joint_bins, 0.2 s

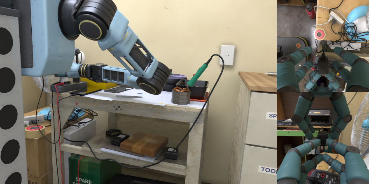R joints 44 32 -71 103 139 -25 1, 402 129 721, 1 100 0, 100 -1 2, 7, tips 19 -11 130, 19 13 130, -19 5 127, -19 -5 127. L joints 109 46 -99 119 -81 98 71, 400 178 752, 2 19 -98, 100 0 2, 45, tips 18 31 131, 19 -31 131, -19 -31 131, -19 31 131. Torso joints 418. Base. Camera -526 -528 841, 94 27 -19, 28 -96 3

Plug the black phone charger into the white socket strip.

128 128 128 128 127 128 129 0 128 128 128 128 128 128 128 128 128 128 128 128 128 128 128 128 128 128 128 103 128 128 128 128 128 128 128 128 128 128 128 128 128 128 128 128
